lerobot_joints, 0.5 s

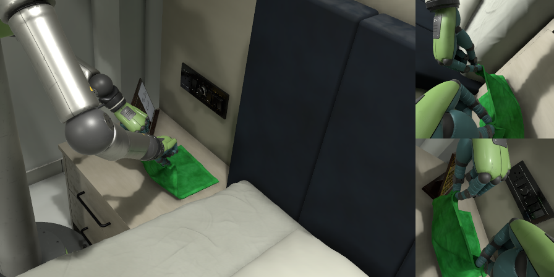R joints 1 49 -49 84 -36 -4 59, 407 -288 609, 31 -7 -95, 71 67 19, 0, tips 5 49 120, 18 45 122, 7 45 63, -10 43 56, -22 42 51. L joints 24 3 -76 64 14 -25 -12, 403 -156 608, 34 -1 -94, -18 98 -8, 0, tips 14 -38 124, 17 -53 124, 7 -45 63, -10 -43 56, -22 -42 51. Camera -282 -1161 1577, 56 56 -61, 76 -65 9
{"right_j1.pos": 0.6, "right_j2.pos": 48.7, "right_j3.pos": -49.3, "right_j4.pos": 83.9, "right_j5.pos": -35.5, "right_j6.pos": -4.2, "right_j7.pos": 58.8, "right_grip.pos": 0, "right_thumb_x.pos": 4.6, "right_thumb_y.pos": 49.2, "right_thumb_z.pos": 119.6, "right_index_x.pos": 18.1, "right_index_y.pos": 45.3, "right_index_z.pos": 121.9, "right_middle_x.pos": 6.6, "right_middle_y.pos": 45.0, "right_middle_z.pos": 62.6, "right_ring_x.pos": -10.0, "right_ring_y.pos": 42.8, "right_ring_z.pos": 56.0, "right_little_x.pos": -21.8, "right_little_y.pos": 41.7, "right_little_z.pos": 51.0, "left_j1.pos": 23.8, "left_j2.pos": 2.7, "left_j3.pos": -75.6, "left_j4.pos": 63.7, "left_j5.pos": 13.7, "left_j6.pos": -25.0, "left_j7.pos": -12.1, "left_grip.pos": 0, "left_thumb_x.pos": 14.4, "left_thumb_y.pos": -38.4, "left_thumb_z.pos": 123.7, "left_index_x.pos": 16.6, "left_index_y.pos": -52.8, "left_index_z.pos": 124.4, "left_middle_x.pos": 6.7, "left_middle_y.pos": -44.8, "left_middle_z.pos": 62.7, "left_ring_x.pos": -10.0, "left_ring_y.pos": -43.3, "left_ring_z.pos": 55.9, "left_little_x.pos": -22.0, "left_little_y.pos": -41.9, "left_little_z.pos": 50.9}

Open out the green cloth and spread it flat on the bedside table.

{"right_j1.pos": -5.9, "right_j2.pos": 45.1, "right_j3.pos": -45.8, "right_j4.pos": 77.5, "right_j5.pos": -37.9, "right_j6.pos": 3.5, "right_j7.pos": 55.0, "right_grip.pos": 0, "right_thumb_x.pos": 16.6, "right_thumb_y.pos": 60.3, "right_thumb_z.pos": 115.2, "right_index_x.pos": 20.4, "right_index_y.pos": 34.6, "right_index_z.pos": 116.1, "right_middle_x.pos": 6.6, "right_middle_y.pos": 44.7, "right_middle_z.pos": 63.2, "right_ring_x.pos": -10.1, "right_ring_y.pos": 43.1, "right_ring_z.pos": 55.7, "right_little_x.pos": -21.4, "right_little_y.pos": 41.7, "right_little_z.pos": 51.0, "left_j1.pos": 18.2, "left_j2.pos": 2.0, "left_j3.pos": -77.9, "left_j4.pos": 57.6, "left_j5.pos": 14.1, "left_j6.pos": -15.5, "left_j7.pos": -12.3, "left_grip.pos": 0, "left_thumb_x.pos": 18.1, "left_thumb_y.pos": -58.6, "left_thumb_z.pos": 114.7, "left_index_x.pos": 19.8, "left_index_y.pos": -34.6, "left_index_z.pos": 115.9, "left_middle_x.pos": 6.6, "left_middle_y.pos": -44.6, "left_middle_z.pos": 63.4, "left_ring_x.pos": -10.1, "left_ring_y.pos": -43.5, "left_ring_z.pos": 55.6, "left_little_x.pos": -21.5, "left_little_y.pos": -41.6, "left_little_z.pos": 50.3}
